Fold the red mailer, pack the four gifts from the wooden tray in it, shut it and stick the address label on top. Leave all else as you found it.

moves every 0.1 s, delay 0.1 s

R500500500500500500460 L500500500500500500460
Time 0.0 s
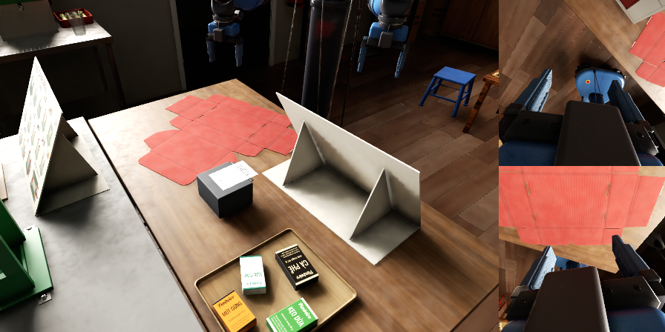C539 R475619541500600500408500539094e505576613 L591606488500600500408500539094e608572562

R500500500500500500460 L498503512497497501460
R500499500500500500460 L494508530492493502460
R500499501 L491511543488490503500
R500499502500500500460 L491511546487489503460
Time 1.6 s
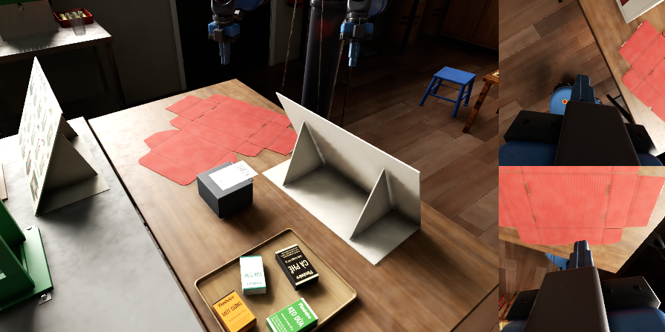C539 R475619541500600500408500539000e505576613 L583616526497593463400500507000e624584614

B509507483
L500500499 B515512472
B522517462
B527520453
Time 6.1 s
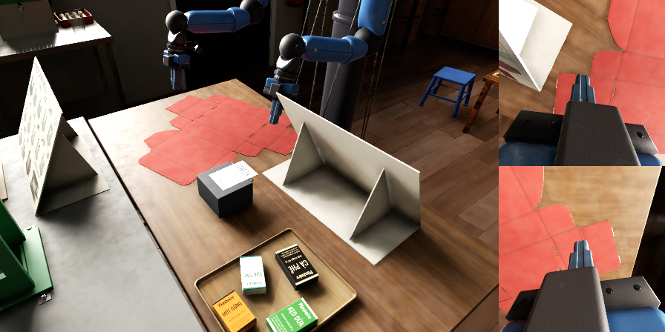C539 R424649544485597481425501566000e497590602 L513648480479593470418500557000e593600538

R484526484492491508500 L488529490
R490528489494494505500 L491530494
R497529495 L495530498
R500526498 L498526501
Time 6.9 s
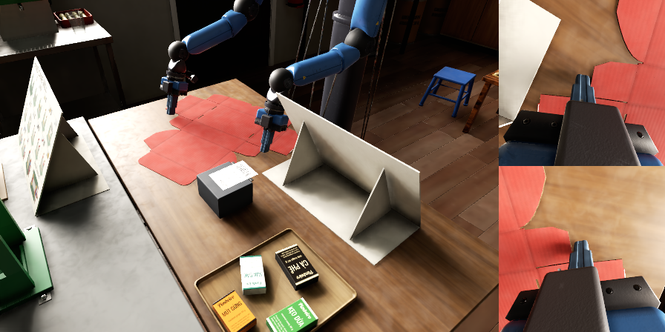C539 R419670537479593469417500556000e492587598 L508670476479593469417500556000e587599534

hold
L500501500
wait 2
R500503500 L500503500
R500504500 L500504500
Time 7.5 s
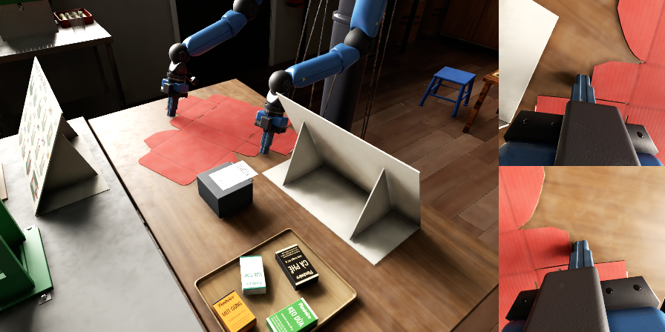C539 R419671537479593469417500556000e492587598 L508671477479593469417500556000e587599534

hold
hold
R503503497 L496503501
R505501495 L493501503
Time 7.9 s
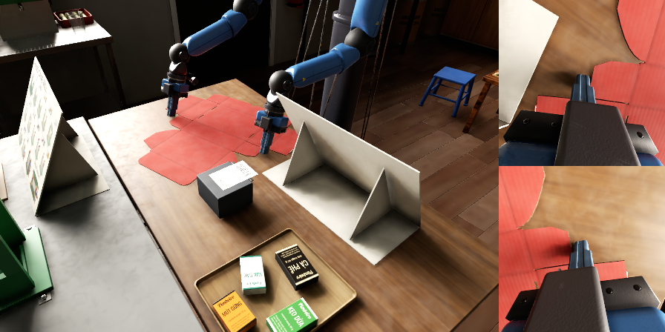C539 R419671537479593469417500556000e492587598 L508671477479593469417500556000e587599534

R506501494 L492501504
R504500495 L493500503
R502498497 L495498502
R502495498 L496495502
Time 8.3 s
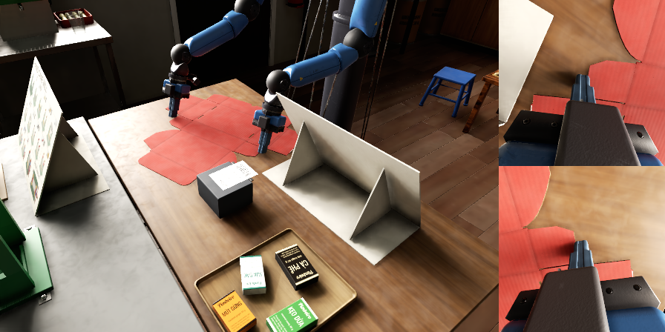C539 R421671536478593470418499557000e493587598 L506671478480593469417500556000e586599534

R504490498 L496489502500500501500
R506486497 L495485503
R509483495 L492481505
R512482493 L489479507
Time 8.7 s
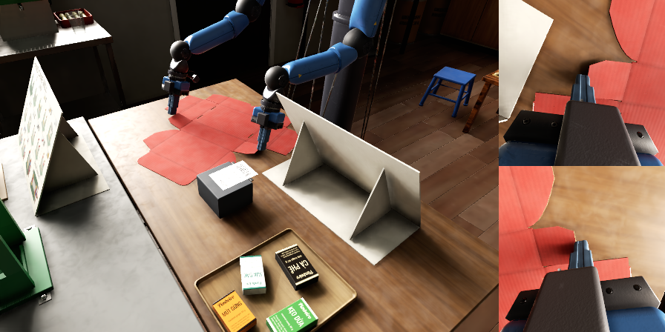C539 R421667535478593470418499557000e495588599 L505667478480593469417501556000e586599534

R515482491 L486480509
R514486491 L486484509
R499494501 L501492499
R483503512 L516501488
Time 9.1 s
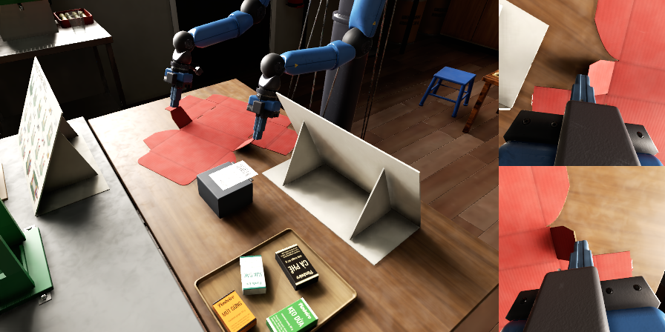C539 R425658533478593470417499556000e499590600 L501658481480593469417501556000e585599534

R480512513 L518513487
R488522508 L511522492
R499527502 L504526498
R504523498 L498524503
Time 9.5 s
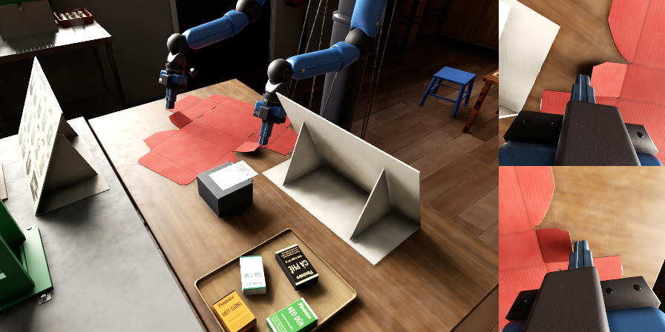C539 R419665537479593469417500556000e493588599 L507665476479593469417500556000e588599534

R506513496 L494514504
R506501495 L493501504
R506492496 L494491504
R506485497 L495485505
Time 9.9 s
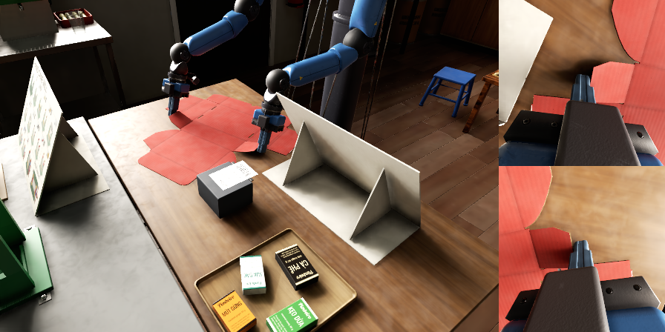C539 R421670535479593469417500556000e494588598 L505670478479593469417500556000e586599534

R509482495 L493482506
R511483493 L490482507
R513484491 L487483509
R515485489 L485485511
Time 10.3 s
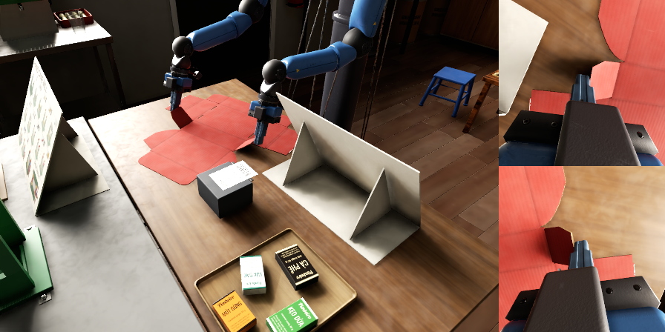C539 R424663533479593469417500556000e498590600 L502663480479593469417500556000e585599534

R518488487 L481488513
R521492486 L478492514
R523498484 L477498515
R523505484 L477504516
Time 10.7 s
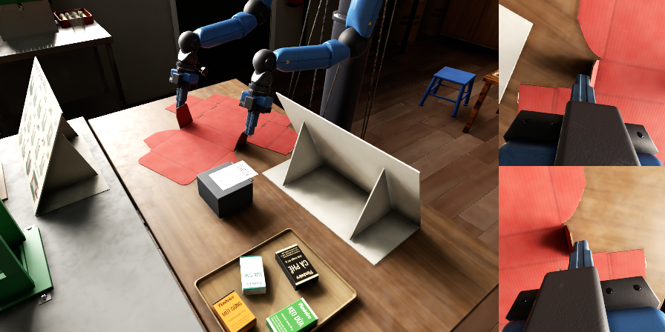C539 R433657527479593469417500556000e504592599 L493657486479593469417500556000e579598533

R521512486 L479512514
R518517488 L482517512
R514519490 L486519510
R510519492 L490519508
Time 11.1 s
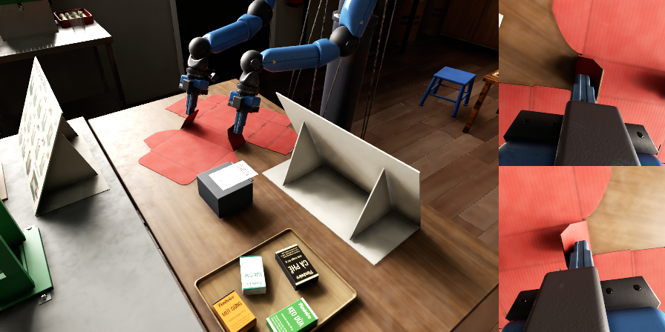C539 R442663521479593469417500556000e506592598 L484663492479593469417500556000e572597532

R507516495 L494516505
R504513498 L497513503
R502507499 L499507501
R501502500
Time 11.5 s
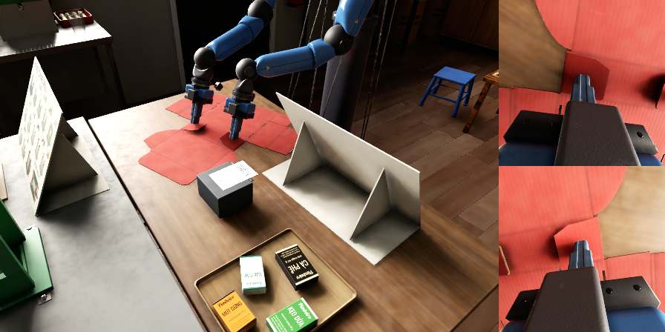C539 R445669519479593469417500556000e506592596 L482669494479593469417500556000e569596532

hold
hold
R493484505 L507484495
R484467511 L516467489
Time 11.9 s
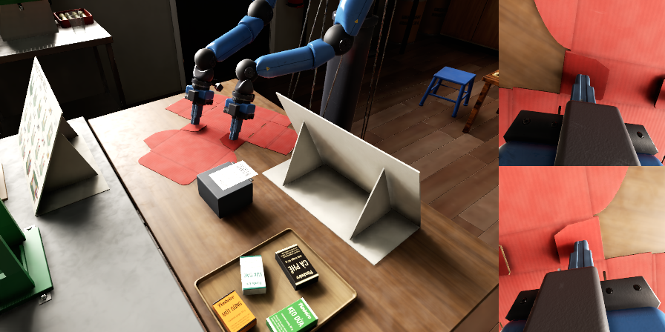C539 R444667520479593469417500556000e506592597 L483667493479593469417500556000e571597532

R478460516 L522461485
R477465520 L527465484
R477476526501500499500 L534476488501500499500
R478489533502500499500 L539488492502500498500
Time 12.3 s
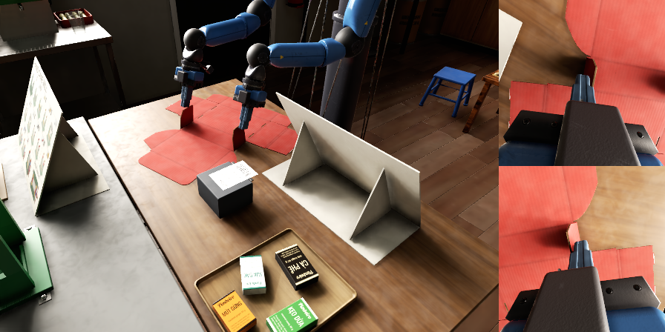C539 R435653527479593469417500556000e505593600 L492653488479593469417500556000e578598533

R481500539503500498500 L543499496503500498500
R484505543503500498500 L547505499503500498500
R484507545504500498500 L548507501503500497500
R485507545504500498500 L548507502503500497500
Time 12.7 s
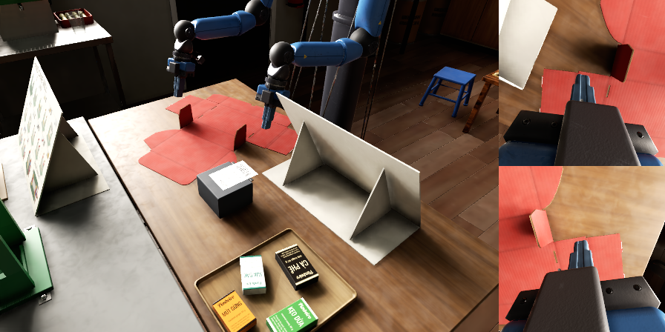C539 R426654547482595474417500556000e503594607 L514654487482595475418500557000e595600539

R484507545504500498500 L548507501503500497500
R484508544504500498500 L548508501503500497500
R484508544504501497500 L547508501503499497500
R485506541503501498500 L544507501503499498500
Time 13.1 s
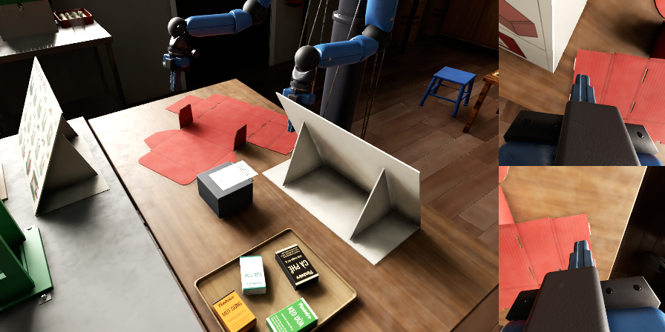C539 R419657567486597479417500556000e500593612 L535657487486597479417500556000e607598548

R490504526502500499500 L527504501502500498500
R497501509
L500500499
L500500499500500500500
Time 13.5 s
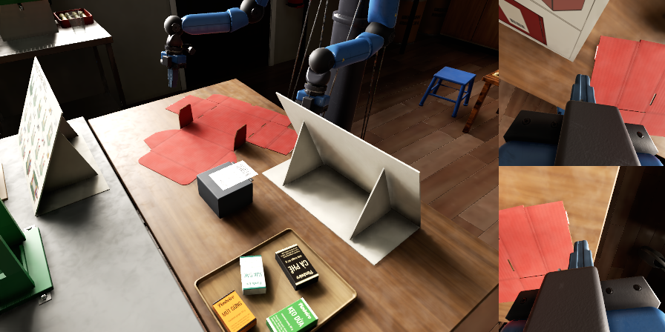C539 R416658574487597480417500556000e498593613 L542658488487597481417500556000e609597552

hold
R501502500 L500502500
R501515500 L499515502
R501528500 L498527504
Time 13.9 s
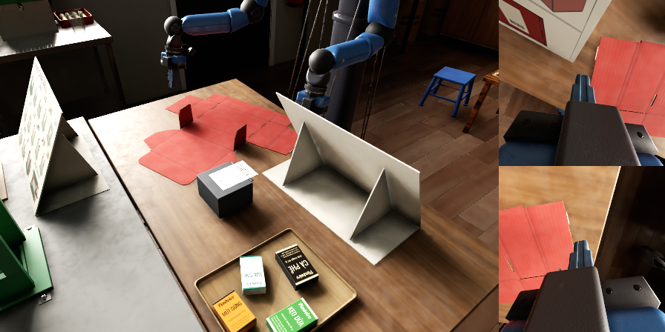C539 R416659573487597481417500556000e498593613 L542659487487597481417500556000e609597552

R501528499 L498528503
R501522499 L498523501
R502515499 L498515501
R503509499 L498509502
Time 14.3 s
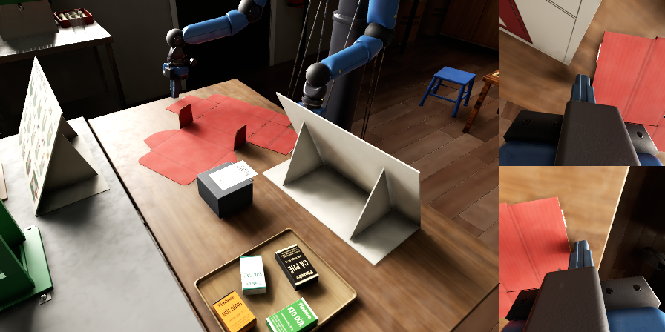C539 R417671573487597481417500556000e497592612 L541671489487597481417500556000e608598551

R505503497 L497504503
R507501496 L494501505
R506501495 L493501505
R504500496 L495500503
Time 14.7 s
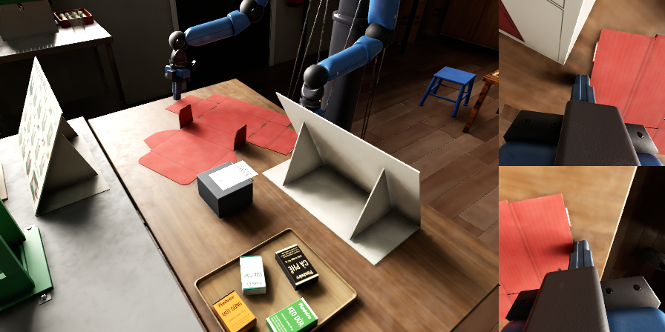C539 R419672572487597481417500556000e498593612 L540672490488597481417501556000e608598550

R502498498 L496498502
R501495499 L497494501
R503490499 L497489501
R505485498 L497484503
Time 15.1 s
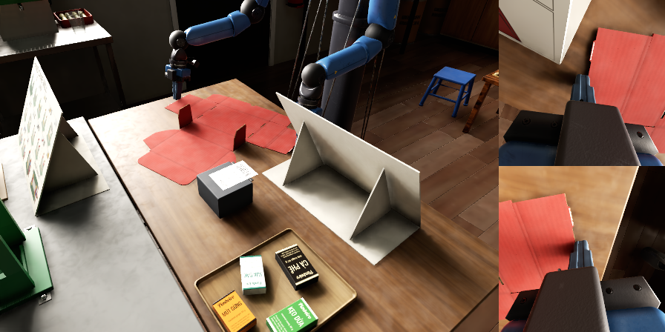C539 R419670571486597481417499556000e499593612 L539670490488597481417501556000e609598549

R509481495 L494480505
R512479492 L490478507
R518478489 L483477511
R519480488 L482478512
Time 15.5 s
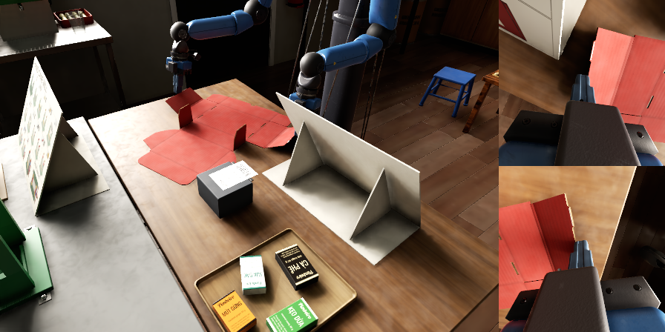C539 R422661570486597481418499557000e502594613 L536661492488597480417501556000e609598549

R500493500 L500491499
R479508515 L521506484
R476518516 L522517484
R486525509 L513524492
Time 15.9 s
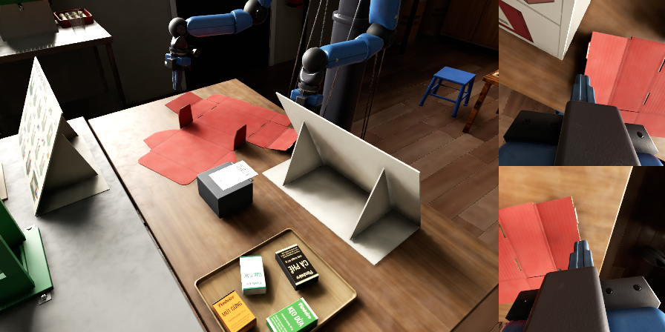C539 R419661572487597481417500556000e500594613 L540661489487597481417500556000e609598551

R497527502 L504527498
R504523498 L498524502
R506512496 L495513504
R506501496 L494502504
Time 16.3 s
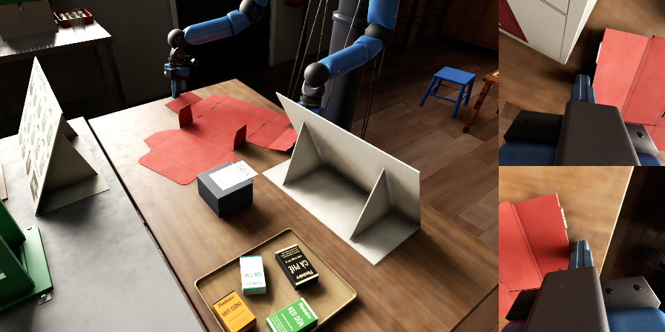C539 R419671572487597481417500556000e498593612 L540671490487597481417500556000e609598550

R506491496 L494491504
R507484496 L494483505
R509481495 L492480506
R512481493 L489481508
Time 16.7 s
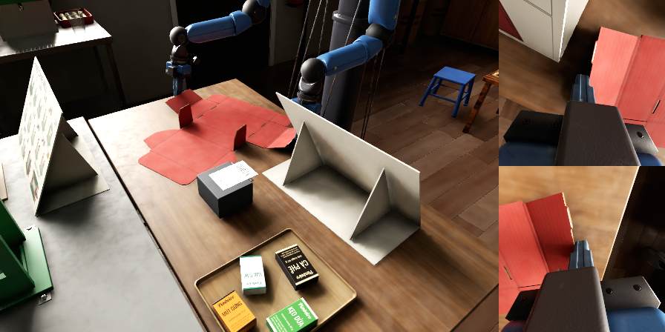C539 R421666570487597481417500556000e501594613 L537666491487597481417500556000e609598549

R515482490 L486482510
R518484487 L483484512
R521488485 L479487514
R524493484 L475491516
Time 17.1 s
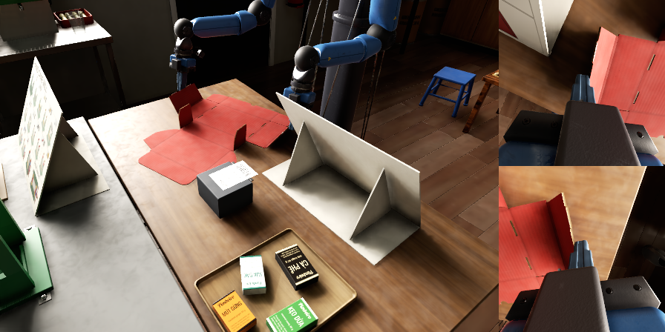C539 R429657565486597481417499556000e507596613 L530657497487597480417501556000e608598546

R526502482 L473500517
R525507482 L474506517
R517506489 L484505511
L495502504
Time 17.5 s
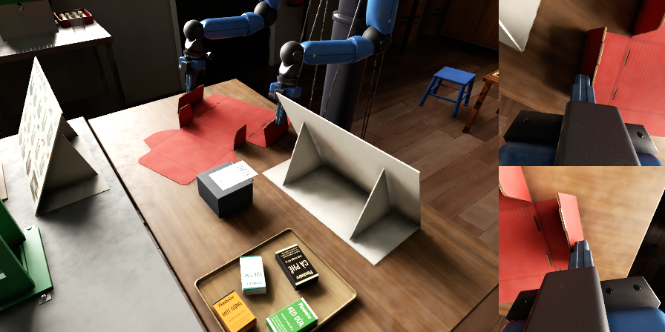C539 R438658559487597481417500556000e512597614 L521658503488597481417501556000e604599542

hold
hold
R484493506 L512493487
R468486513499500500500 L524486475499500501500
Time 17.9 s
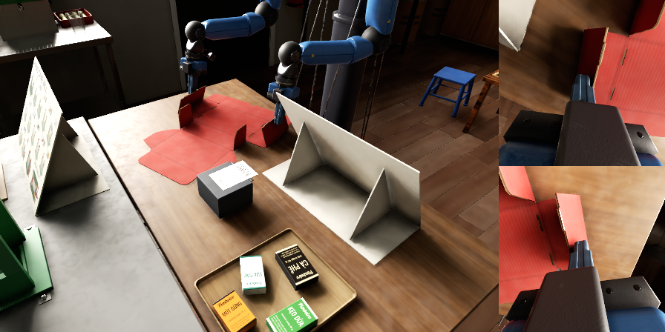C539 R436657560487597481417500556000e511597613 L523657501487597481417500556000e604599542

R468484518 L529485478
R480487523501500500500 L529487490501500499500
R503493528504500498500 L525493512503500497500
R524499530506500497500 L520499532505500496500
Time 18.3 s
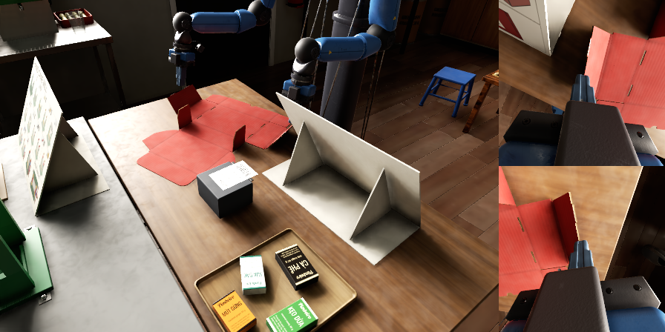C539 R426652568487597481417500556000e506596613 L533652496487598482417500556000e609598547

R534502531506500496500 L517502542506500496500
R535504529506500496500 L515504543506500496500
R535513519505500496500 L506512539505500496500
R531519508504500497500 L497519532504500497500
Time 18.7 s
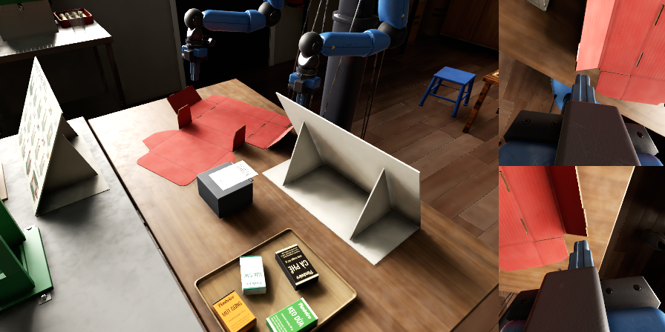C539 R441654581493599490417500556000e516598619 L540654514493599490418500557000e618596548

R518514502 L494514518
L497505506
hold
hold
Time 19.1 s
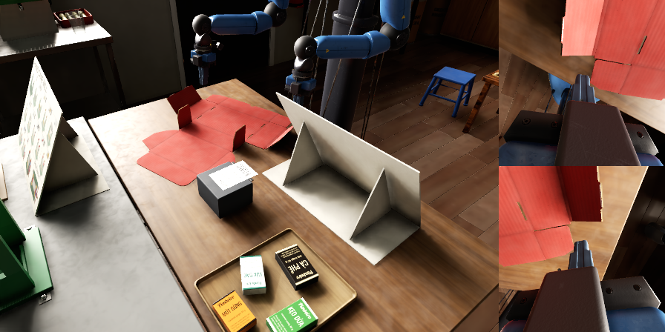C539 R447658582495600492417500556000e522599621 L539658520495600492418500557000e619596545

R501515499 L497515499
R500529497 L495529499
R500529497 L496529499
R501523498 L497523500
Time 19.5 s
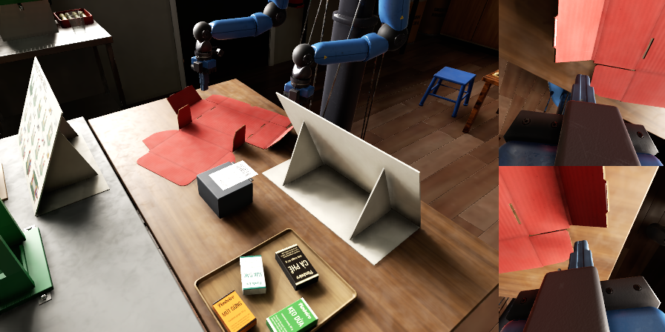C539 R448666581495600492417500556000e522599621 L537666520495600493418500557000e617597544

R502516499 L498515501
R502508499 L498508502
R504502497 L497503503
R507502495 L494501505
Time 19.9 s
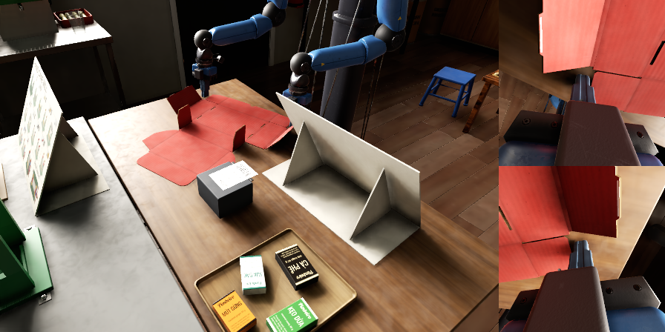C539 R448672581495600493417500556000e521599621 L536672520495600492418501557000e615597543

R507501495 L493501505
R505500497 L494500503
R503498498 L496498502
R503495498 L496495502
